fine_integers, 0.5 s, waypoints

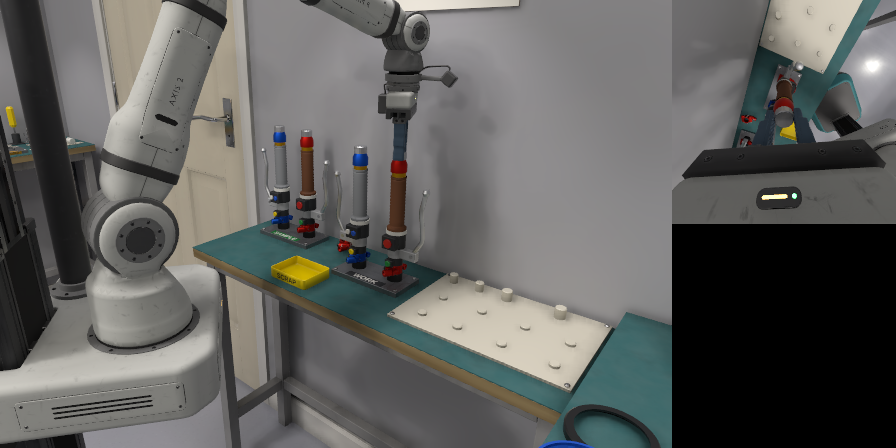R 540 212 287, 0 1 -100, -44 -90 0, 26. Camera 223 -719 499, 18 92 -35, 98 -20 0
53974,21212,28727,-30581,7005,83,2649

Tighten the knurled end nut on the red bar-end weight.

53927,21185,28690,-21603,22814,154,2059
